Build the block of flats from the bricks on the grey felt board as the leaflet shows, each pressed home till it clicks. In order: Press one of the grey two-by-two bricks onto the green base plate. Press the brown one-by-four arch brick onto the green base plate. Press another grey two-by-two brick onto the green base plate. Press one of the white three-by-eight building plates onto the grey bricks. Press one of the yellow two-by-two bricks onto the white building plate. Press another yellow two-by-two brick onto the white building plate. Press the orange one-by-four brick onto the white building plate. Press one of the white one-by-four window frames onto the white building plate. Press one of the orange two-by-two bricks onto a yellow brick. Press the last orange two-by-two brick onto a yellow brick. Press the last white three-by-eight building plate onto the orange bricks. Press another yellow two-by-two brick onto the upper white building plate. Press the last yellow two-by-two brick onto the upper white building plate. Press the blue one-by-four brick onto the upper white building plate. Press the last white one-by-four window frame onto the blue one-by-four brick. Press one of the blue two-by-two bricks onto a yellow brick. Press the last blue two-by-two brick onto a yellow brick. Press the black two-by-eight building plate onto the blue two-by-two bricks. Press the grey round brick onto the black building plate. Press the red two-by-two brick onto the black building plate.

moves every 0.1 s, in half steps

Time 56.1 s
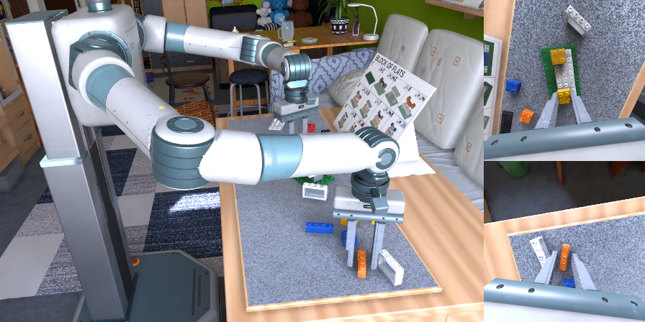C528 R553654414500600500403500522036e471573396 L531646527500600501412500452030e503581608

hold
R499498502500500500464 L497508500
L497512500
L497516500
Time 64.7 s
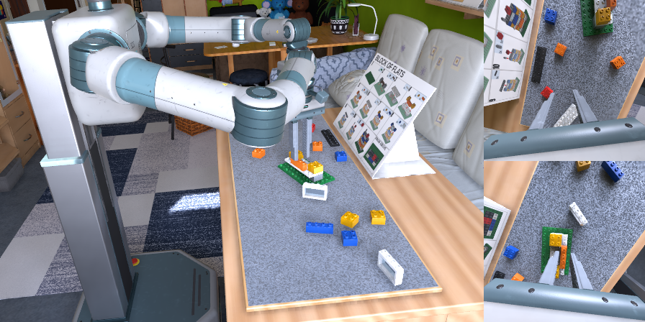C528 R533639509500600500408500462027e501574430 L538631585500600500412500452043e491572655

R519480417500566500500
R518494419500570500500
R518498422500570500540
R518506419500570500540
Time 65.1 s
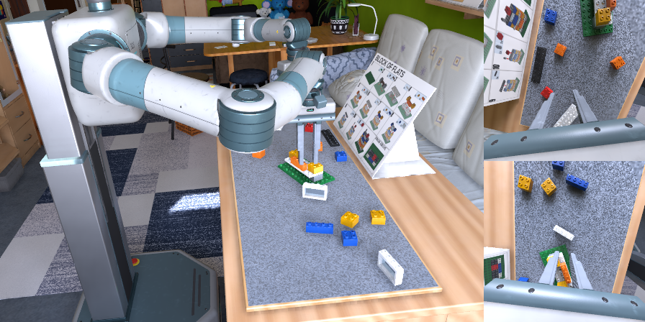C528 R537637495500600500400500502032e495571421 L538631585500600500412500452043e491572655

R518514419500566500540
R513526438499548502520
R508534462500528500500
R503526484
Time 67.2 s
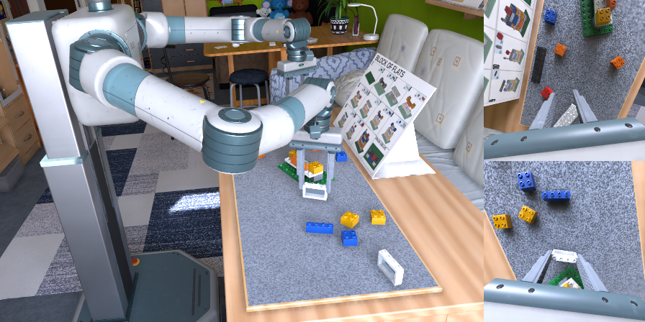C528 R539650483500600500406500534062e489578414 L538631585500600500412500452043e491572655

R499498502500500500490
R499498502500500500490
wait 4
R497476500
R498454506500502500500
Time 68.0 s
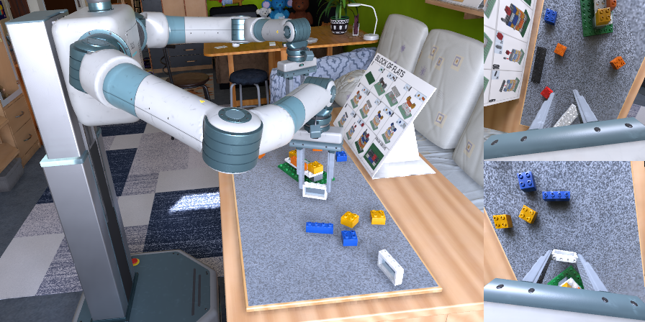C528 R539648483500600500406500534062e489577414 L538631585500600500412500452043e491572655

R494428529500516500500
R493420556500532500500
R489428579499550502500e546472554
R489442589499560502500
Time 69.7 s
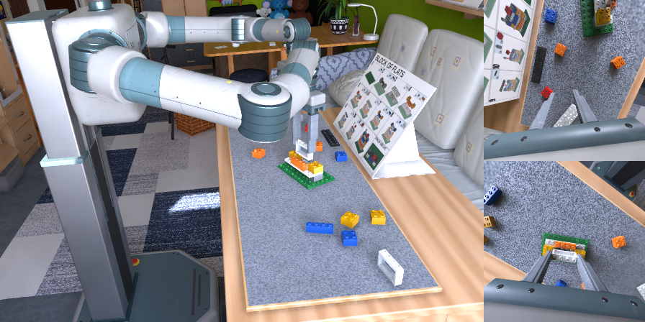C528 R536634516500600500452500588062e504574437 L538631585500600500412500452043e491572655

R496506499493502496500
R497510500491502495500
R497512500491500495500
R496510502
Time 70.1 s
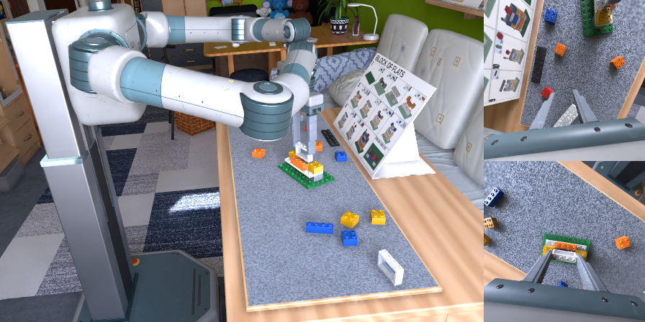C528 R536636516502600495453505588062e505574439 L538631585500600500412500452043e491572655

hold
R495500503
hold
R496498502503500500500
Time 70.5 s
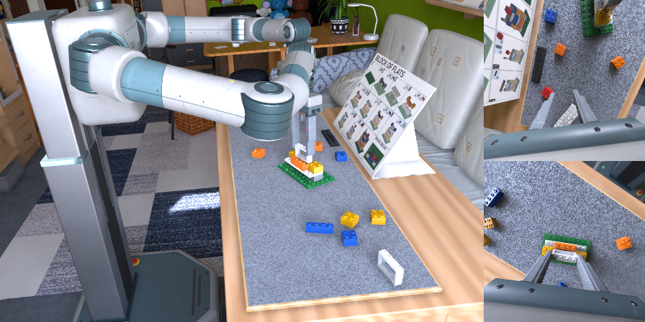C528 R535637516503600495453506588062e506574440 L538631585500600500412500452043e491572655

R497500500506500502500
R498500499507500504500
R500502497509500505500
R500504497
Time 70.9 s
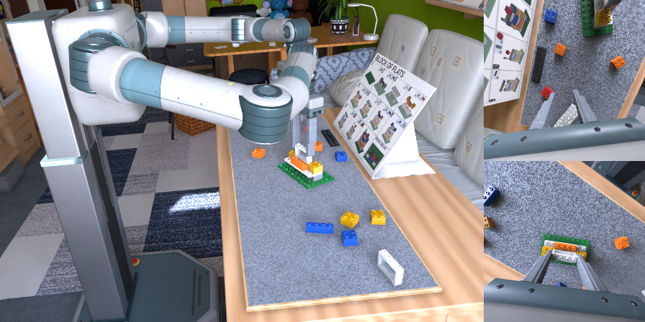C528 R535637516501600499453501588062e505575438 L538631585500600500412500452043e491572655

R498508499
R497510497
R496510499500500500500
R496510499
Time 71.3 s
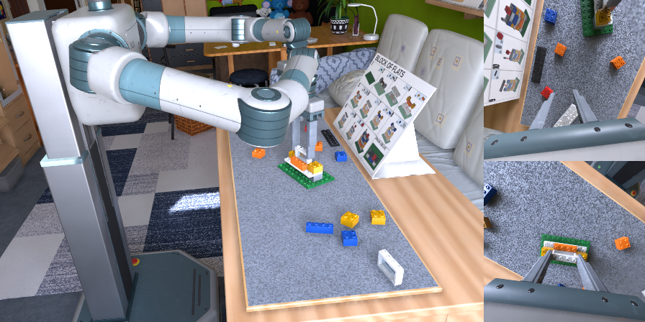C528 R535639516500600500453500588062e504576437 L538631585500600500412500452043e491572655

R497508500
R498508499
hold
R498504499
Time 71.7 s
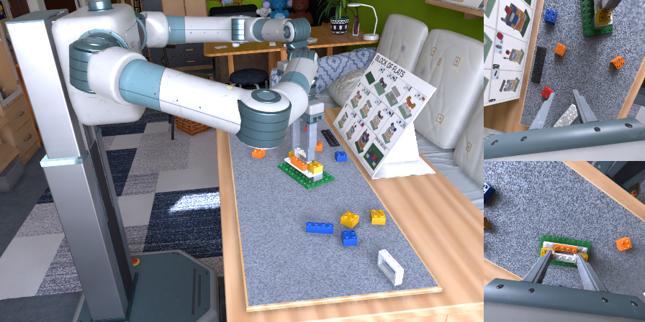C528 R535641516500600500453500588062e504577437 L538631585500600500412500452043e491572655

hold
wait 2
R499506502
R499512502
R499516502
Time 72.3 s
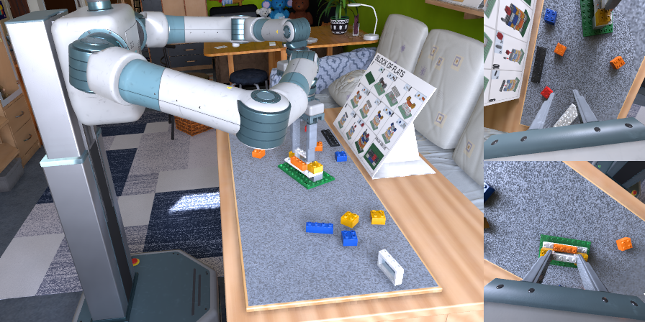C528 R535641516500600500453500588062e504578437 L538631585500600500412500452043e491572655

R497518500
R498516499
hold
hold
R497506500
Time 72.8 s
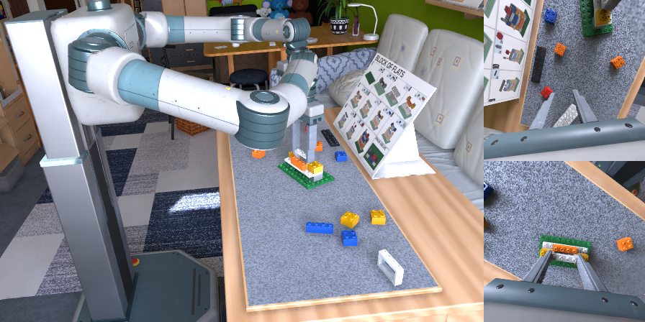C528 R535642516500600500453500588062e504578437 L538631585500600500412500452043e491572655

R497500500
R497498500
R497498500500500500512
hold
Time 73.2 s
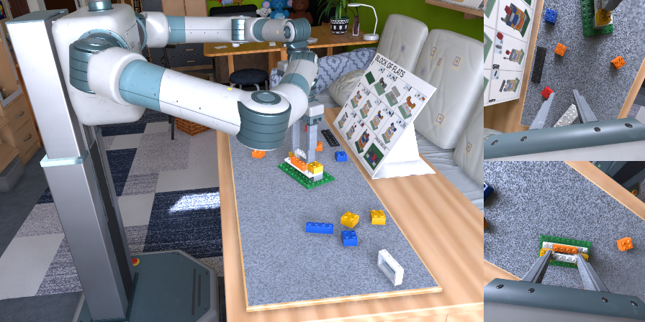C528 R535642516500600500453500588075e504578437 L539632585500600500412500452043e491572655

hold
hold
R498494499 L500500497500502500509
R498476499 L506504484500508500500
R500456490 L515512463500518500500
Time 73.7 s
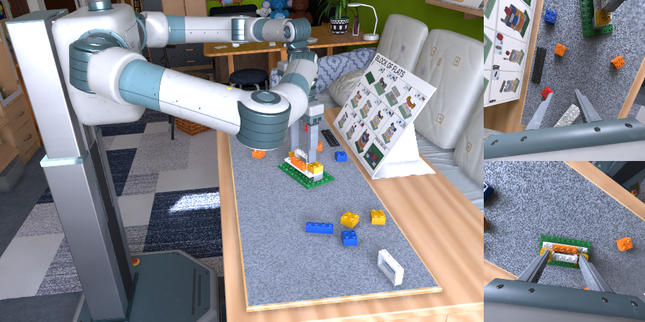C528 R535641516500600500453500588074e504578437 L539632585500600500411500453052e491572655

R507442457 L527520439500534500500
R514444413 L538528420500550500500
R521460374 L544532406500560500500
R523478356 L543534404501562498500
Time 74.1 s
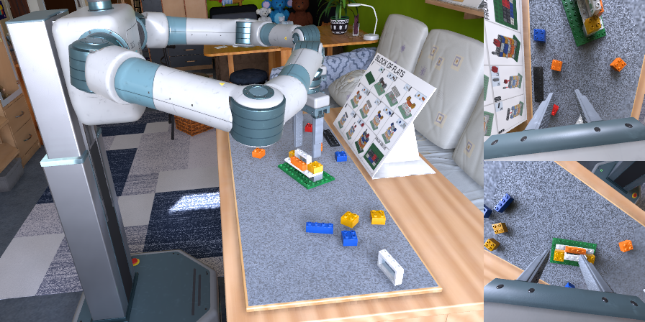C528 R537633507500600500453500588074e500572428 L544635575499600500404499473052e497574642

R524492349e439482408 L541538409500558497500
R524498349 L537542421500550497500
R527498348 L525544448498534499500
R524498349 L513542472498518499500
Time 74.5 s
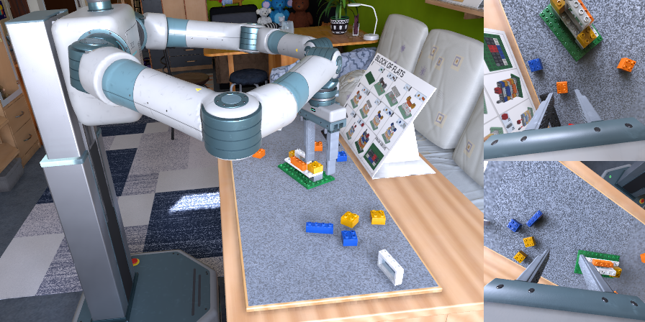C528 R542631478500600501453499588074e488570412 L552643558499600500400499508052e502576627

R525498350 L502528491
R524498351 L498514499
R522498363
R520498379
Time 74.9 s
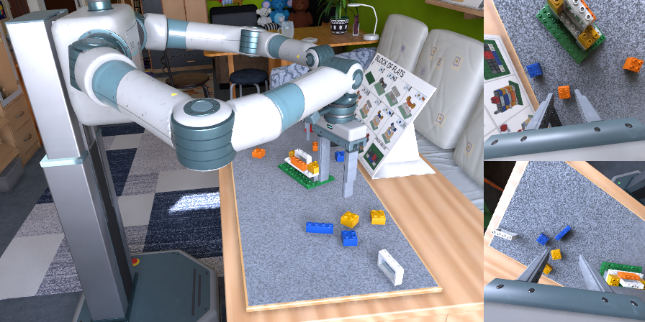C528 R547631452500600501453499588074e478568401 L552647557500600500401500511052e501578626

R514498408
R511496434
R505496463
hold
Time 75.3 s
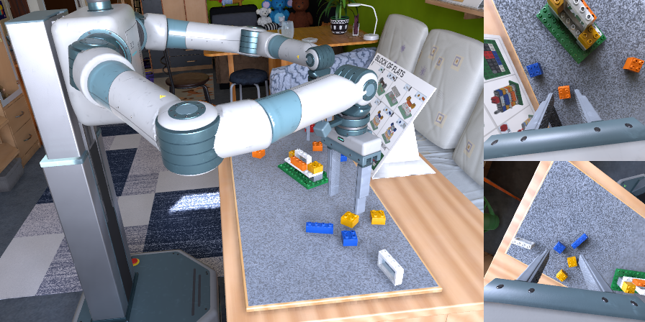C528 R549631438500600501453499588074e474568398 L552647557500600500401500511052e501578626

hold
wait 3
R497498503
R496498505
hold
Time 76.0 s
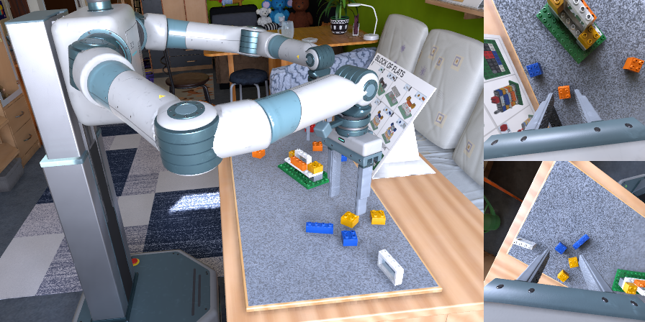C528 R549632437500600500453500588074e474568398 L552647557500600500401500511052e501578626

hold
hold
L497514500
L497530500
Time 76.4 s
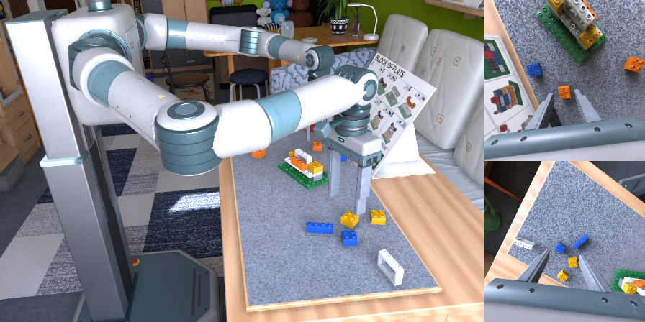C528 R549632438500600500453500588074e474568398 L552648557500600500401500511052e501578626

L497540500
L499536502
L499522502
hold
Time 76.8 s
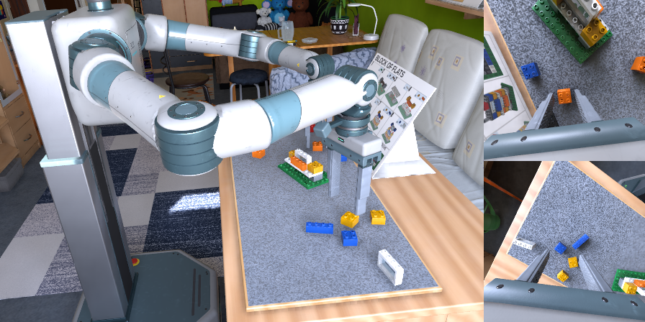C528 R549632438500600500453500588074e474568398 L552654557500600500401500511052e501582625

hold
L496498502501502498460
L497498503500502500460
L497498503500500500466
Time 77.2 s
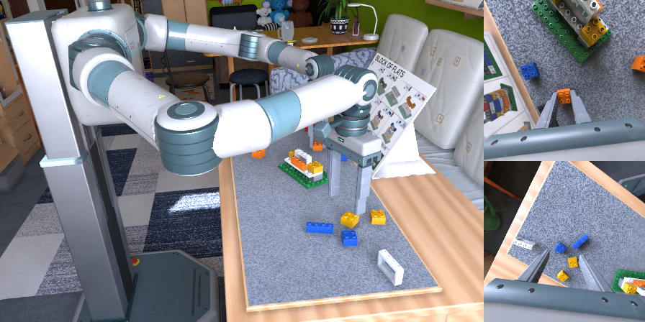C528 R549632438500600500453500588074e474568398 L552654557500600500401500511030e501582625

hold
hold
hold
L497478500
L497456495
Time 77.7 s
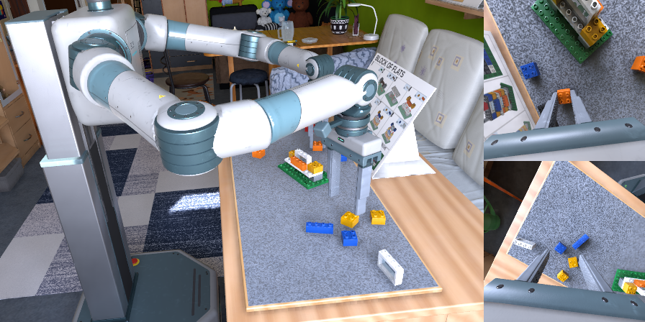C528 R549632438500600500453500588074e474568398 L552654557500600500401500511030e501581625

L493430474500492500500
L487418443500484500500
L480424408500470500500
L476434384500460500500
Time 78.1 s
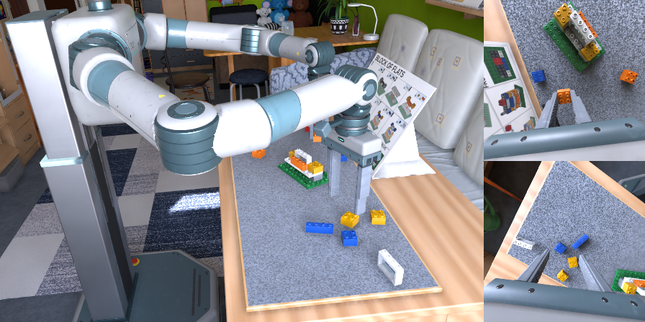C528 R549631438500600500453500588074e474568398 L551642549500600500400500503030e503575620

L472448371500452500500
L471454365500450500500
L471458365498450499500
L472462368498452499500
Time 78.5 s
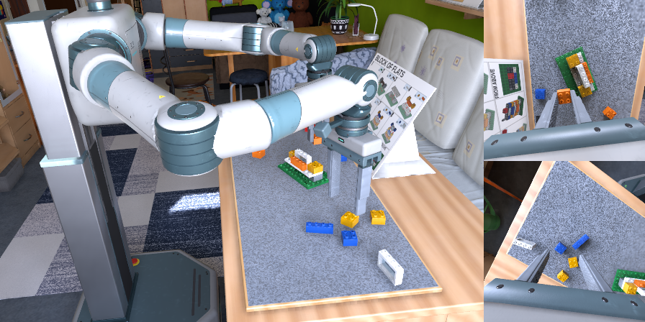C528 R549632438500600500453500588074e474568398 L547634526499600500404499474030e505571600

L474474380500458497500
L477490398500468497500
L484512435498480499500
L491524467e491524461
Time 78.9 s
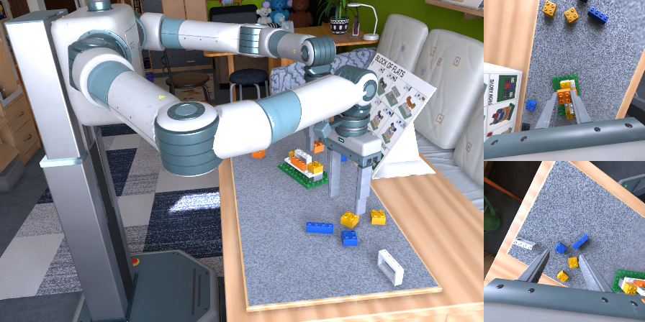C528 R549632438500600500453500588074e474568398 L543631507500600500411500454030e504569583

L496522492
L497512500
hold
R497496500
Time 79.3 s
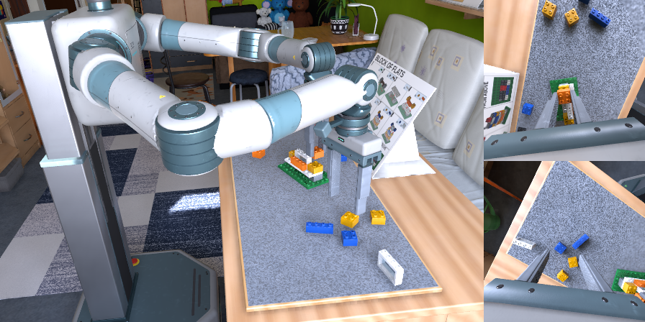C528 R549632438500600500453500588074e474568398 L543634506500600499412500453030e503572582

hold
hold
L499504504
L499510504
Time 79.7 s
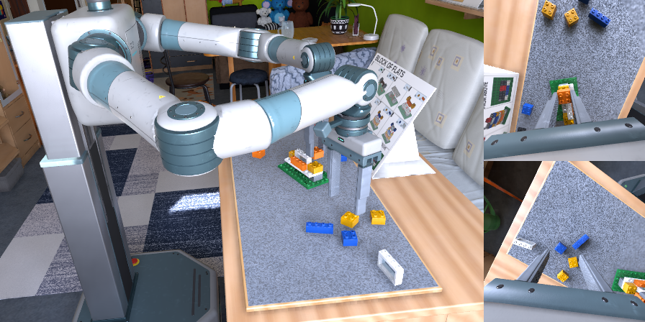C528 R549631438500600500453500588074e474568398 L543635506500600500412500453030e503572582

L499518504
L497522503
L496522505
L496518505
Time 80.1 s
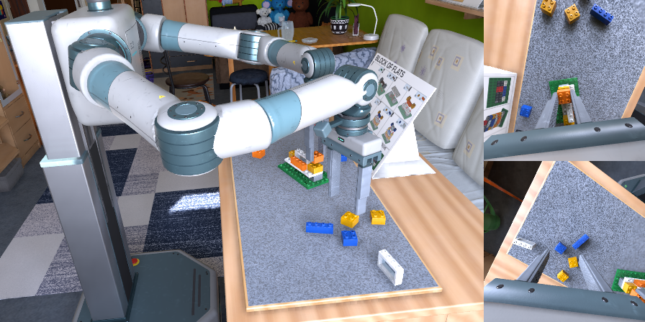C528 R549631438500600500453500588074e474568398 L543639506500600500412500453030e503574582

L496512505
L497508503
L497506503
hold
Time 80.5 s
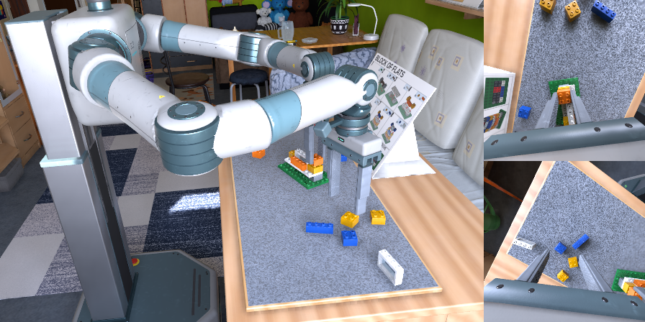C528 R549631438500600500453500588074e474568398 L543641506500600500412500453030e503575582

hold
hold
L499506502
L499512502
L499516502
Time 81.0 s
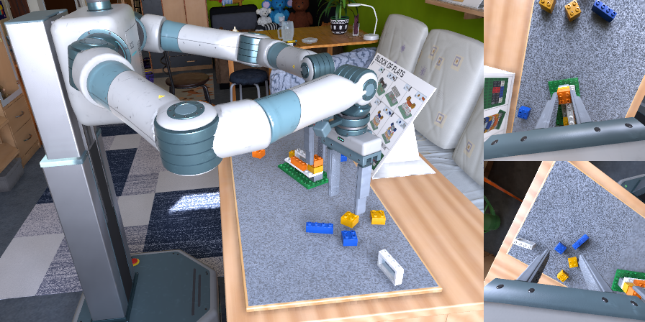C528 R549631438500600500453500588074e474567398 L543641506500600500412500453030e503576582

L499518502
hold
L497514503500500500500
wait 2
L499506502
L499500502
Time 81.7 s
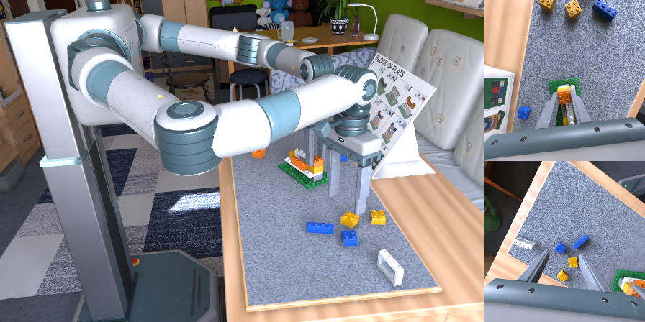C528 R549631438500600500453500588074e474568398 L543642506500600500412500453030e503576582

L499498502
L497498500500500500513
hold
L496496502
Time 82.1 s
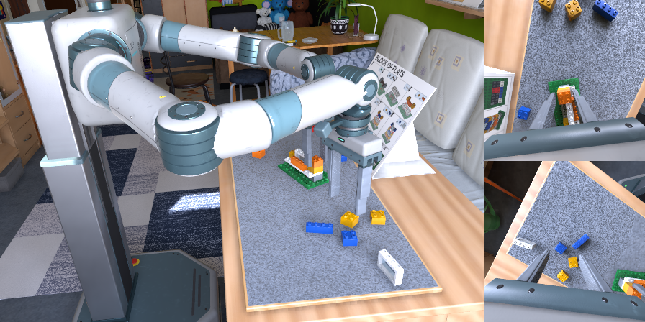C528 R549632438500600500453500588074e474568398 L543642506500600500412500453043e503576582

hold
L497492503
L497476503
L494458508500498500500
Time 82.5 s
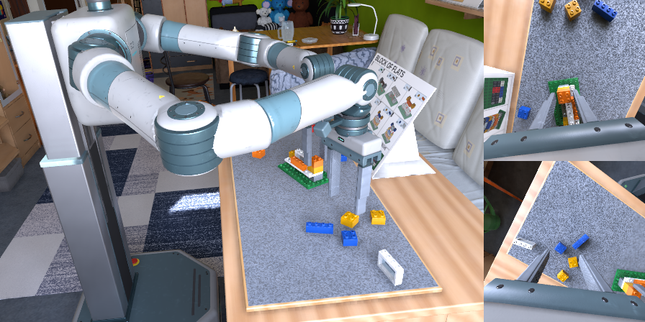C528 R549631438500600500453500588074e474568398 L543641506500600500412500453043e503575582

L470444533500492500500
L442448561500484500500
L418470590500474500500
L402498606499466502500
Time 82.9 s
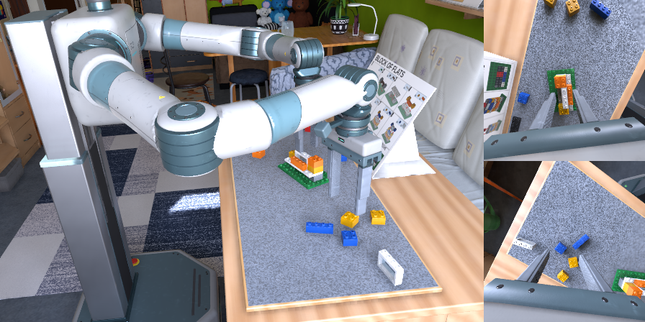C528 R549631438500600500453500588074e474568398 L535633514501600500416501446043e505573594

L397520612499460502500
L396530614500458503509
L394532612500456503500e482526622
L396532611502458504500e479516617
